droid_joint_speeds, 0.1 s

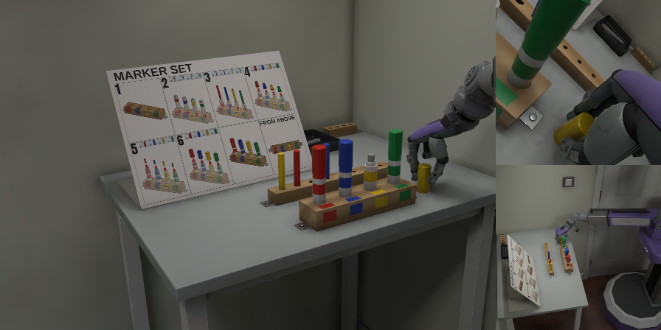R joints 25 75 123 28 -47 -49, 684 -213 34, 0 0 -100, 99 17 0, 18, tips 15 30 121, 24 64 123, 6 63 123, -8 29 65, -17 31 57. Torso joints 652. Base. Camera -82 510 425, 87 -37 -33, -41 -91 -5

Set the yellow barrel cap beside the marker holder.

[0.00, 0.00, 0.000, 0.00, 0.00, 0.00, 0.81, -0.008, -0.022, -0.001, 0.002, 0.019, -0.001, 0.000, 0.016, -0.003, 0.003, 0.006, 0.023, 0.000, 0.000, 0.000, 0.000, 0.000, 0.000, 0.00]
